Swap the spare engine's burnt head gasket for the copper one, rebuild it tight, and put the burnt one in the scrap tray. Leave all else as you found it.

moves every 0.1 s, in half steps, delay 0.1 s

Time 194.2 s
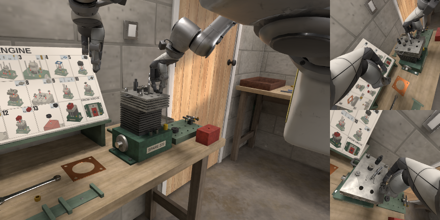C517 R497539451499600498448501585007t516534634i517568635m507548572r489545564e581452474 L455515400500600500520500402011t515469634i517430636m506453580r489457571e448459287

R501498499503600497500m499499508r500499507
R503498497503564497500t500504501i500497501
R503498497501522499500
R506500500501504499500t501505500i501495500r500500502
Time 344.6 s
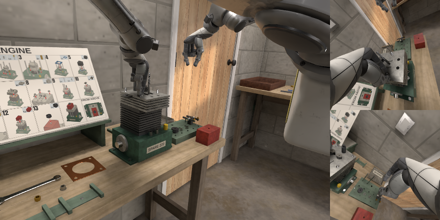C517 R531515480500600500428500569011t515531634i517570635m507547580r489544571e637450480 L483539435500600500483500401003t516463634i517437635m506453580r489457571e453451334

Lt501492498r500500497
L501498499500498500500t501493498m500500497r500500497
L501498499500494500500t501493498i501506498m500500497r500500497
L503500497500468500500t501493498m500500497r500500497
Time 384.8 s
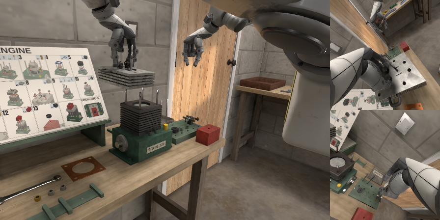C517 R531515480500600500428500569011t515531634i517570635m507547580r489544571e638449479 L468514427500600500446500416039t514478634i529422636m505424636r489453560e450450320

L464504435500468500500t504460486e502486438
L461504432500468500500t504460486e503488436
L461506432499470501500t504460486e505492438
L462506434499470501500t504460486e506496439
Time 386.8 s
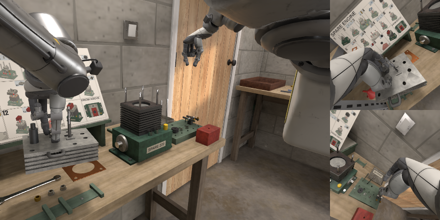C517 R531515479500600500428500569011t515531634i517570635m507547580r489544571e637450480 L438552366500600500563500422039t514478634i529422636m505424636r489453560e455464264

L501528477500476500500t504460486
L502528484500486500500t504460486
L500532486500494500500t504460486
L502538487500498500500t504460486
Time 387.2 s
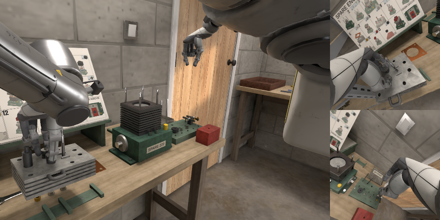C517 R531515479500600500428500569011t515531634i517570635m507547580r489544571e637450480 L437562360500600500576500435039t514478634i529422636m505424636r489453560e454470264

L503540492t504460486
L504542496t504460486
L503540500t504460486e490526515
L503536500t504460486e490520518
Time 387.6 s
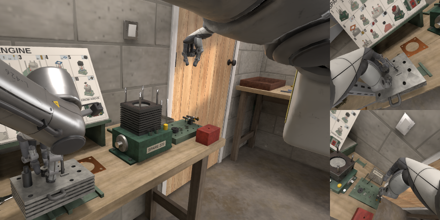C517 R531515479500600500428500569011t515531634i517570635m507547580r489544571e637450480 L437573358500600500576500435039t514478634i529422636m505424636r489453560e453476265

L504526499t504460486
L504516499t504460486
L506506500t504460486
L506502500t504460486
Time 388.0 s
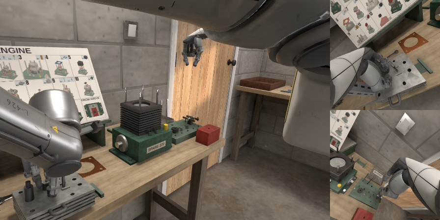C517 R531515479500600500428500569011t515531634i517570635m507547580r489544571e637449480 L437582358500600500576500435039t514478634i529422636m505425636r489453560e451481268

L504504499t504460486
L503504500t504460486m501519492
Lt504460485i495522493
Lt504460486
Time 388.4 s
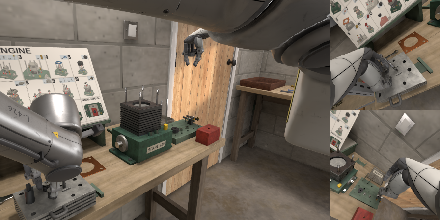C517 R531514479500600500428500569011t515531634i517570635m507547580r489544571e637449480 L437583358499600501576501435039t514479634i528423636m505425635r489453560e451482268

Lt504459486
L501490499500500500500t504459486m501517493
Lt504459486
L501490501t504459486
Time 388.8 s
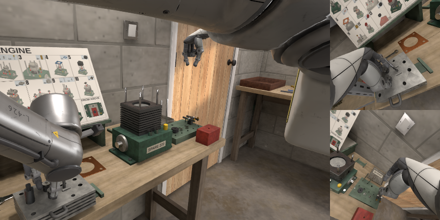C517 R531515479500600500428500569011t515531634i517570635m507547580r489544571e637450480 L437583358499600501576501435039t514479634i529423636m505426635r489453560e451482268

Lt504459486i495521494
Lt504459486
L504488499t504459486
Lt504459486
L503488500t504460486m502518493
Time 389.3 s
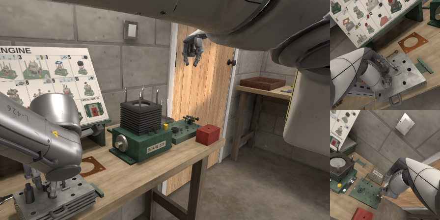C517 R531515479500600500428500569011t515531634i517570635m507547580r489544571e637450480 L437583358499600501576501435039t514479634i529423636m504425635r489453560e451482268

Lt504460486
Lt504460485i495522493
L504488499t504460485
Lt504460486
Lt504460486i494523493m501519492
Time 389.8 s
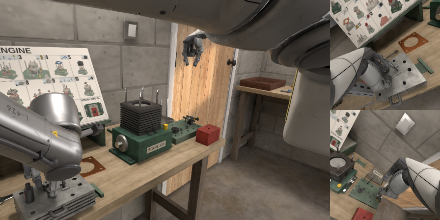C517 R531515479500600500428500569011t515531634i517570635m507547580r489544571e637449480 L436583358499600501576501435039t514478634i529422636m505425636r489453560e451482268

Lt504460486
R504500499500498503500t499496500i499504500 L503500500t502473493i496515496m501513495
R506506492504494507500t499494500i499506500 L504506499499502499500t500493499i499504499m500503499
R505516485508490514500 L504510499t500499500i500499500m500499500
R503524477512484522500 L504512499t500500499i500499500
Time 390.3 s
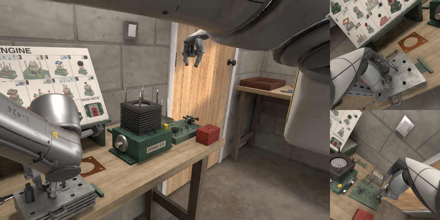C517 R531515478497600502426496567018t515527634i516574635m507547580r489544571e638450480 L437583358499600501576501435040t514480634i530422636m505424635r489453560e451483268

R502530473515480524500 L504510499499498499500t500500499i500499500m501499500
R504532469516478526500 L504504499499500499500i500499500
R505532468515478527500 Lt500503500i500497500m500497500
R502532468515478530500 Lt499505501i498494500m501493500r500502504
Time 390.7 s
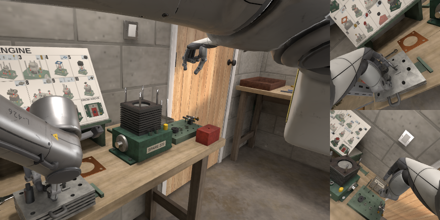C517 R530522473479597512420476554020t515526634i516576635m507547580r489544571e644459481 L437584358500600500576500435044t513481633i530420636m505422635r489453560e451483268

R501532469516478529500 L504494499500498500500t499506501i498491500m502489500r500503507
R498532469516478529500 L501474499t499506500i497488499m502486499r500503507
R492532469515478527500 L500452500t499505500i497492500m501492500r500501506
R488534467513478529500 L503440500i498498500m500498500
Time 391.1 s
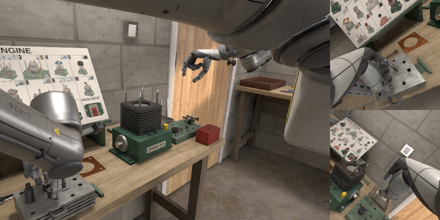C517 R529528467458589518420454538020t515526634i516576635m507547580r489544571e650471482 L437581358500600500576500435064t512488634i527408635m507408635r489457568e451482268

R485534464513478529500e496570504 L503436506t500501500r500500502
R478536463511480529500e486572505 L498434521i500502500r500500501
R470538462505482528500 L496432540r500500501
R463536464504484527500 L494426558
